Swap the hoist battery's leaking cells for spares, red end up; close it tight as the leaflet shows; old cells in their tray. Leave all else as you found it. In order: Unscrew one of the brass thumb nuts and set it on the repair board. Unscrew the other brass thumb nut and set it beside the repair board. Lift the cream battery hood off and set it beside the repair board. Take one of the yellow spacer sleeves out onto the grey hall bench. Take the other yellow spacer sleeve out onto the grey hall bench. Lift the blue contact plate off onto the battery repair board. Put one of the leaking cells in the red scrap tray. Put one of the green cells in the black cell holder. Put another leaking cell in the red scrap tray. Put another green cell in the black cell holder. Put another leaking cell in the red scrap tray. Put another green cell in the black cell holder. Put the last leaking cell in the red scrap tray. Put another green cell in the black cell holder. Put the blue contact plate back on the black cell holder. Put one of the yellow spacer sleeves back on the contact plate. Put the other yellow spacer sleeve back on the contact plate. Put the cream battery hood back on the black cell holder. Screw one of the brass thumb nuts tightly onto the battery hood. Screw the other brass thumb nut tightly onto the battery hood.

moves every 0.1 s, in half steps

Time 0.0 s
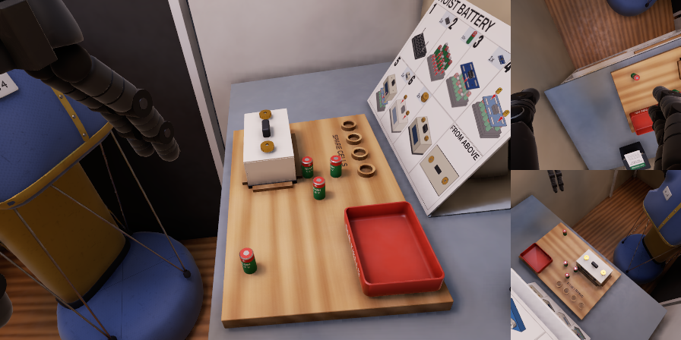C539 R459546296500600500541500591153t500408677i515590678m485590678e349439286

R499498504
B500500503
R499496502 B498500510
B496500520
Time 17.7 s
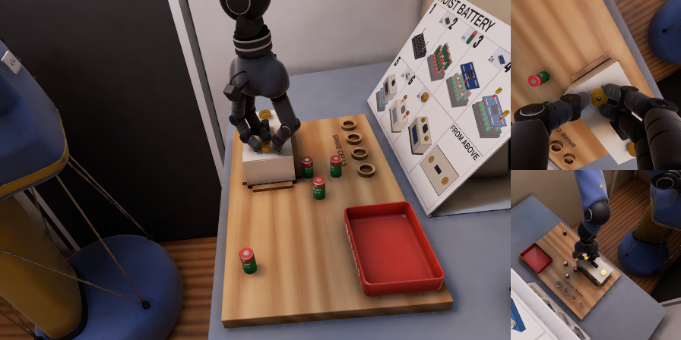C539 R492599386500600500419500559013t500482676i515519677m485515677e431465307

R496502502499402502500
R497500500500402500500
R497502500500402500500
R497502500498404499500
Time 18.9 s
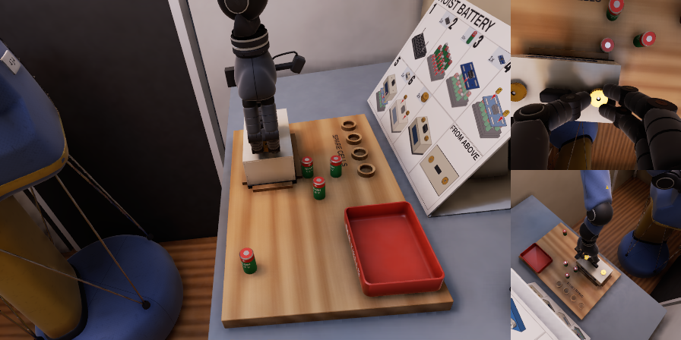C539 R490599387499600500511500401013t500482675i515519677m485515676e429451319

R498500499500404500500e496482520
R498500499500404500500
R498502499500408500500t500505498i500495498m500499500e499494510
R498502499501422498500t500501500i500498500m500499500e506520481
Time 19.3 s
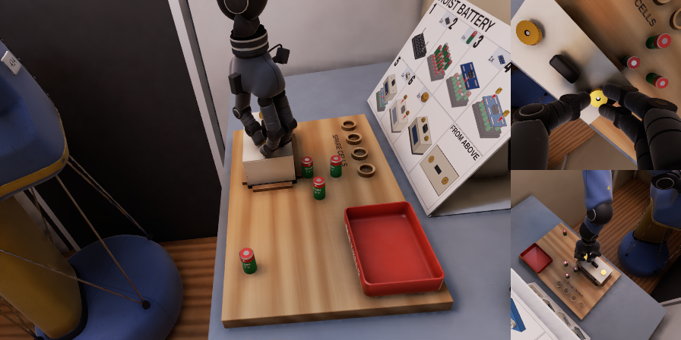C539 R490598387499600499573500431013t500481675i515518677m485515676e427447323

R500500500501440498500t500499500i500501500m500501500e508524475
R499502502500468500500t500498500i500503500m500503500
R497502503498490499500t500497500i500504500m500505501
Rt500496500i500505500m500507501
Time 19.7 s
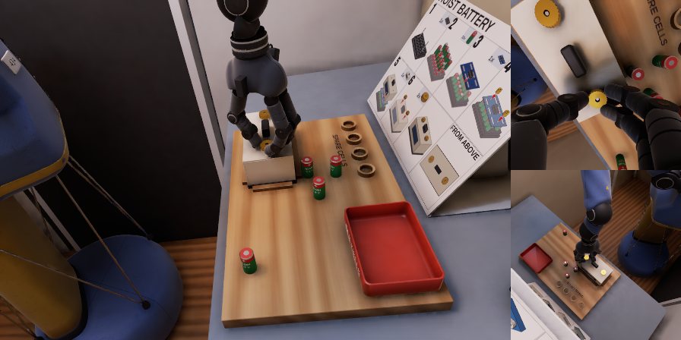C539 R490599387500600499586500448019t500478676i515522677m485518677e428449321

Rt500495500m500508501
R497496500500506500500t500494501i500503501m500508501
R497496500500526500500t500494501m500504501
R499494502500550500500
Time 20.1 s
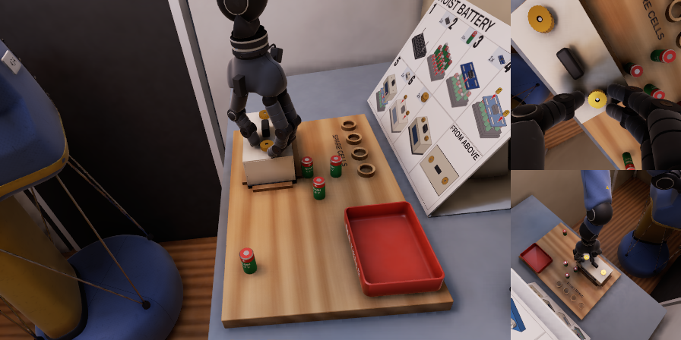C539 R490599387500600499578500437031t500472676i515525678m485526678e428449320

R499492502500572500500t500500501
R499490502501588498500t500501500
R499490502501596498500
R499490502500596500500
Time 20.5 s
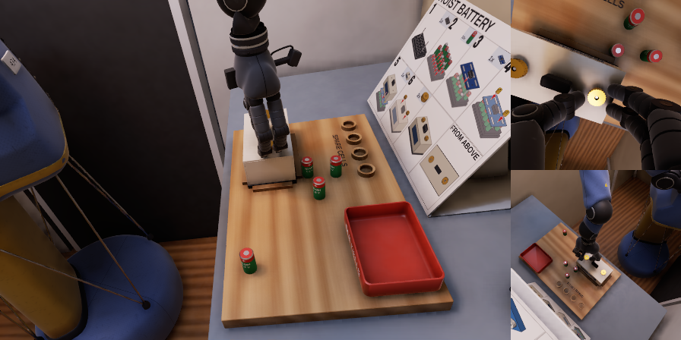C539 R490597387500600500522500402030t500474676i515525678m485526678e428453316

R500492503500596500500
R500494503498598499500
R502496501498598499500
R502496501500596500500
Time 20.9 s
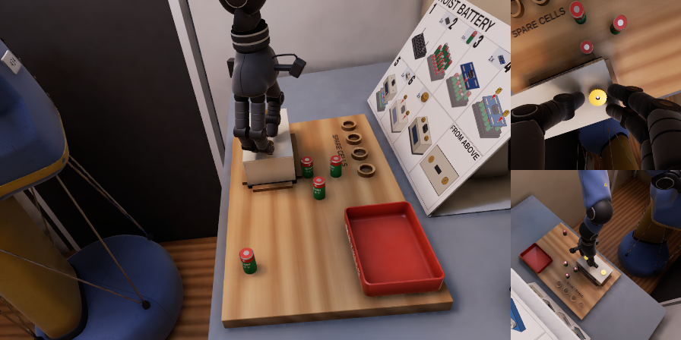C539 R491597387500600499451499413030t500473676i515525678m485526678e429457313

R498498499500596500500
R498498499500598500500
R498496499500598500500
R498496499500596500500
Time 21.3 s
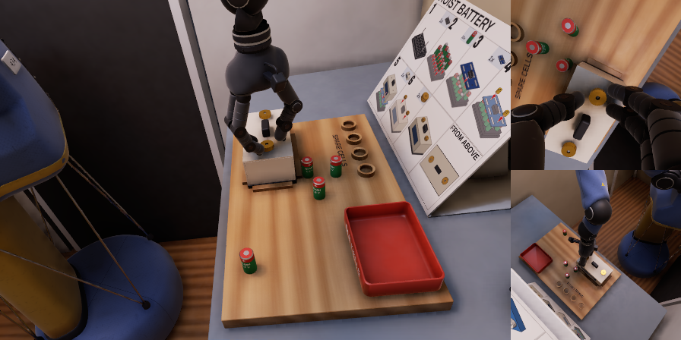C539 R491597386499600500405499469030t500473676i515525678m485526678e430462309

R498498499498596499500
R497498500498596499500
R496496499500598500500
R496496499501598498500
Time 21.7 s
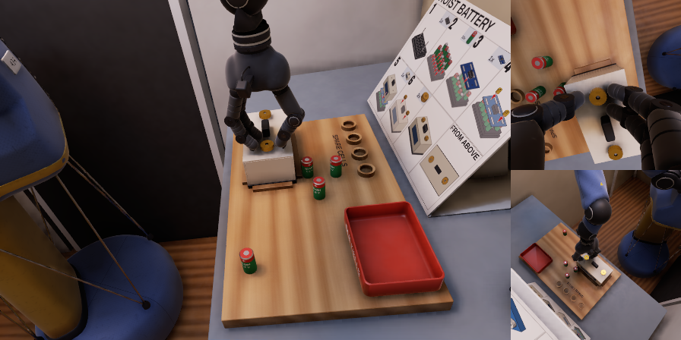C539 R491597386500600500409500541030t500473676i515525678m485526678e431467306

R496498499501596498500
R497498500500596500500
R497496500500598500500
R496496499500594500500
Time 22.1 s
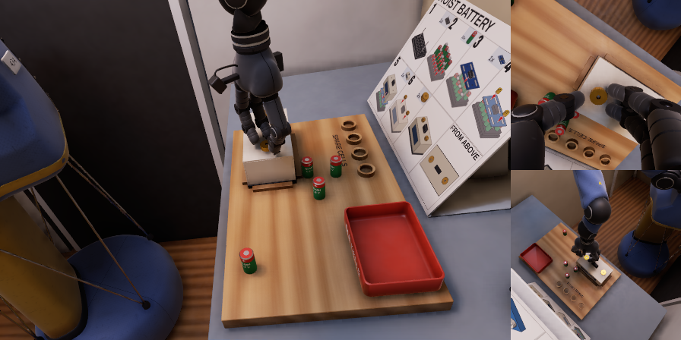C539 R491597386500600500460500592030t500473676i515525678m485525678e432471303

R494498500500594500500
R494498500500594500500
R496498502500594500500
R496496502500594500500
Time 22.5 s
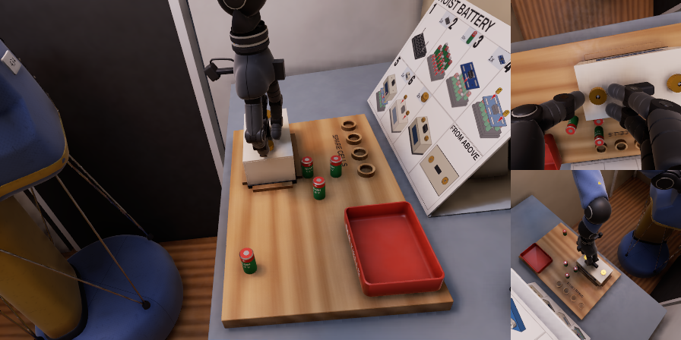C539 R491597386500600500529501596030t500473676i515525678m485525678e433475301

R496498502500592500500
R496500502501592498500
R496502502501592498500t500504500i500495500m500495500
R496502502500594500500
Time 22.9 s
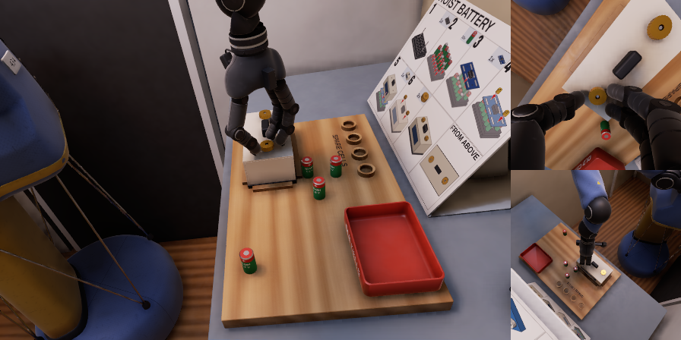C539 R490597386500600500584500554026t500475676i515523678m485523678e434479299

R496502505500592500500t500504500i500495500m500495500
R496504505500582500500t500504500i500495500m500495500e499488510
R496506502500564500500t500504500e495478512
R496500502500520500500t500500501i500499500m500499500
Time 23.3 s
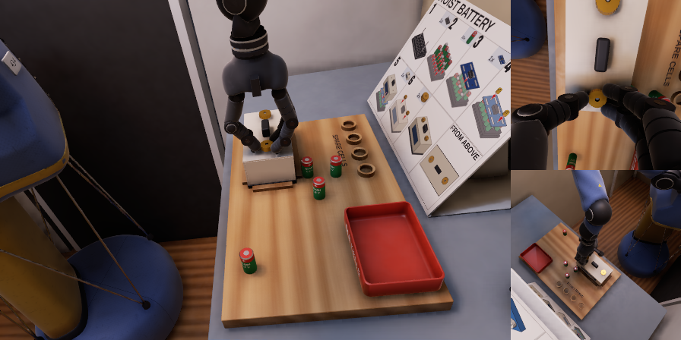C539 R490599386500600499600500503017t500479676i515518678m485518678e434476301

R496498499500470500500t500502499i500498499m500498499
R497498497500434500500t500505498i500495498m500496498
R498498499500414500500t500506497i500494498m500495498
R498496499500408500500t500506497i500493497
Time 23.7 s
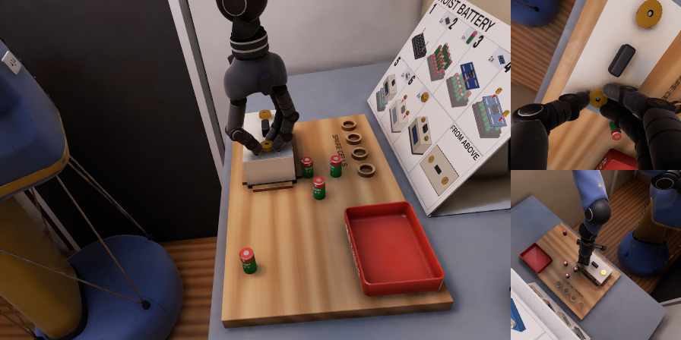C539 R490599386500600499585501552015t500480676i515518678m485517677e433474302

R498496499500408500500t500507497i500493497m500495498
R498496499500408500500
R500496500500408500500i500492498
R496500502498406499500m500498500e500480516
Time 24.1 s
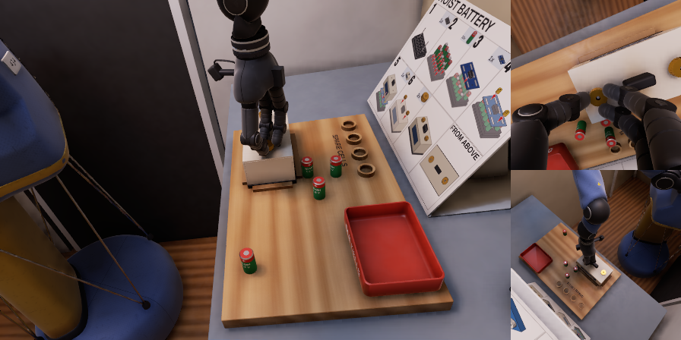C539 R491598386500600501532499595013t500481675i515518678m485515676e432472302

R497500500497406500500e503482515
R499500502497408500500t500506498e508502507
R500500500497412500500i500491497m500497499
R497500500498410499500
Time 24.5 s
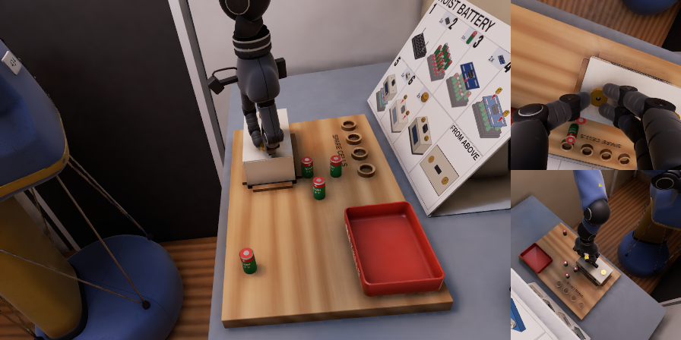C539 R491598386500600500465500594013t500482675i515518678m485515677e432469304

R499500502498406499500
R499500502497402500500
R499500502497404500500
R499500502500402500500
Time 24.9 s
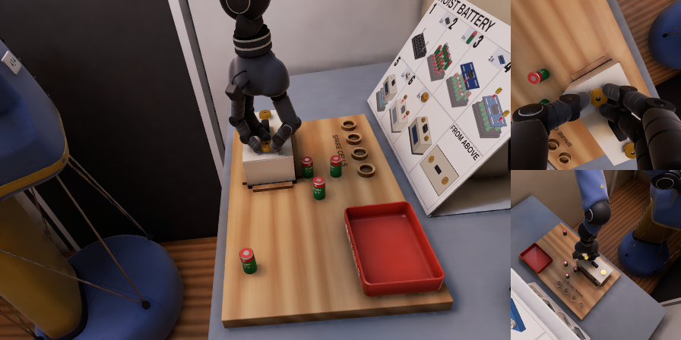C539 R492598386500600499411500546013t500482675i515518678m485515677e431465308

R499500502500402500500
R497500500500402500500
R497500503498404499500
R499500502498404499500
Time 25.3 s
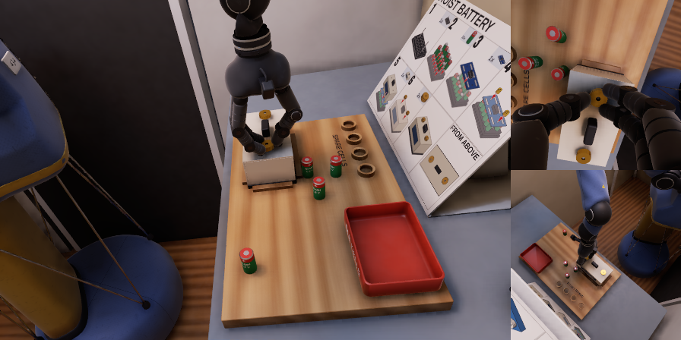C539 R491598387500600500403500475013t500482675i515518678m485515677e430461311

R499500502500404500500
R497500500500404500500
R497500500498402499500e499478520
R497500503498402499500
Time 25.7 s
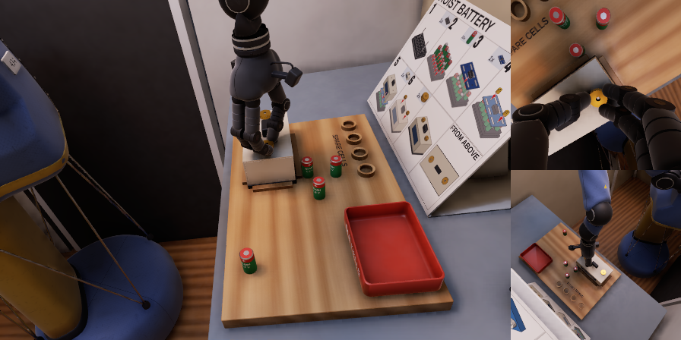C539 R491598387500600499446499416013t500482675i515518678m485515677e429456315

R497500503500402500500
R497500500500402500500
R497500500500402500500t500505499i500490496
R497500500500404500500
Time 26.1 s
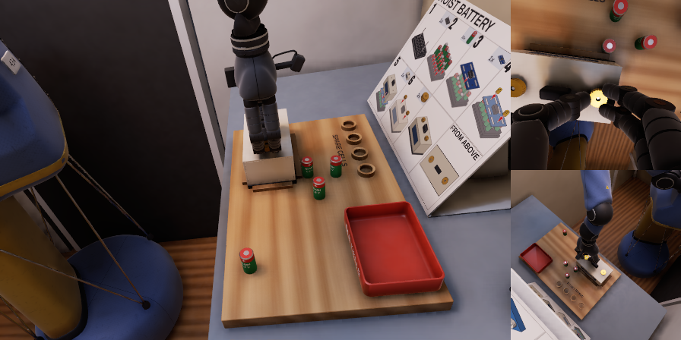C539 R490598387499600499517499401013t500481675i515518678m485515677e428451319

R497500500500404500500e496482520
R497500500500404500500
R496500502500410500500t500503499i500495498m500499500e501502498
R497500500501426498500t500501500i500499500m500499500e507526474
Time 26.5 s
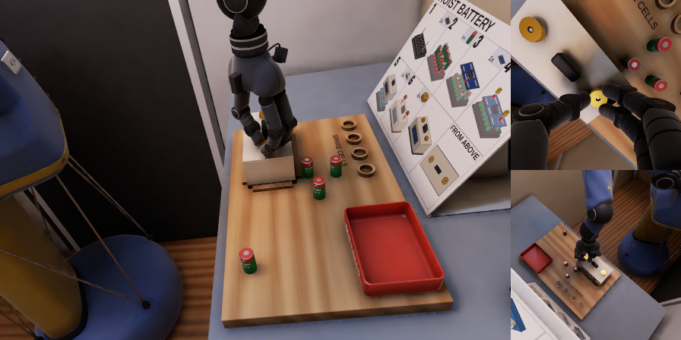C539 R490598387500600499575500434013t500481675i515518678m485515677e427448322

R499500502501448498500t500498500i500501500m500501500
R497500503500476500500t500497500i500503500m500503500
Rt500497500i500504500m500505500
R497498503500500500500t500495500i500506500m500508501
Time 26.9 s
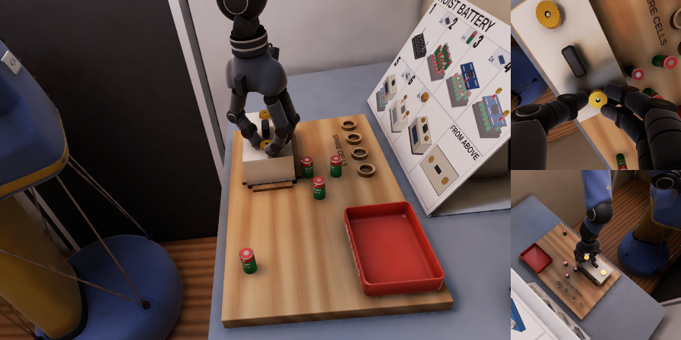C539 R490599387500600499585500448020t500478676i515521678m485519677e427449321

Ri500505500m500508501
Rt500497501m500508501
R497496500500512500500t500498501m500504501
R499496502500534500500m500501500
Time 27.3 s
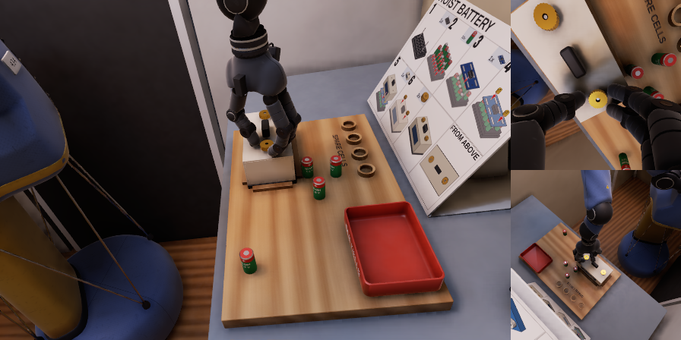C539 R490598387500600500584500445030t500474676i515525678m485526678e427449320

R499494502500560500500m500499500
R499492502500582500500
R500490503498592499500
R499490502498596499500
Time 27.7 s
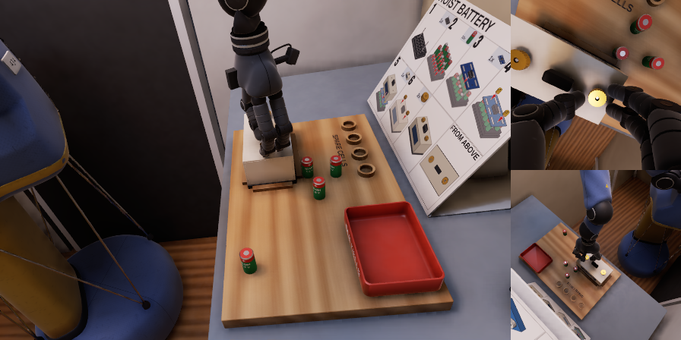C539 R491597387500600499533499406029t500474677i515525678m485526678e428452317

R500490503501596498500
R500492500501598498500
R500496500500598500500t500498500
R500498503500598500500
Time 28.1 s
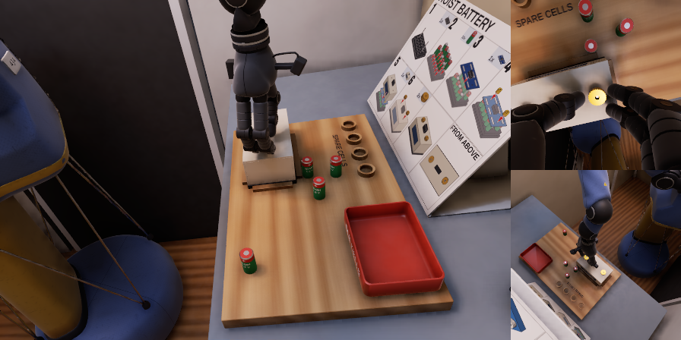C539 R491596387500600500461500408030t500473677i515525678m485525678e429457313

R500498500500596500500
R498496499500598500500
R498496499498596499500
R498496499498596499500
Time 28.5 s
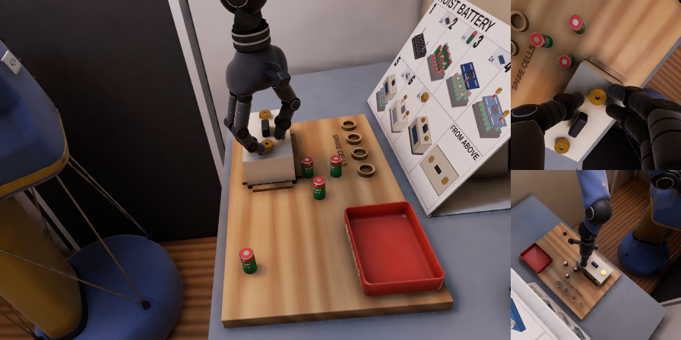C539 R491596387500600499409500458031t500473676i515525678m485525678e430462309

R498498499500598500500
R498498499500598500500
R498496499500596500500
R497496500500596500500
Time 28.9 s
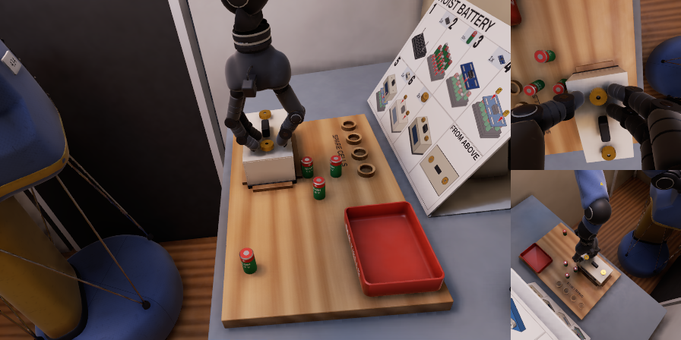C539 R492596386500600500405500531031t500473676i515525678m485525678e431466306

R494498500500596500500
R496498499498596499500
R496496499500596500500
R494496500500598500500
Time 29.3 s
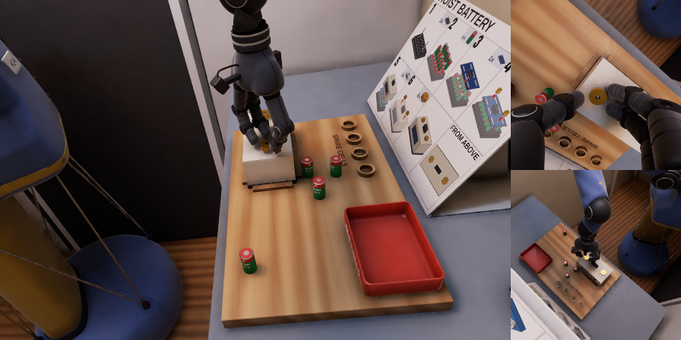C539 R491596386499600500450500587031t500473676i515525678m485525678e432471303

R496498502500594500500
R496498502500594500500
R496498499500594500500
R494496500501592498500
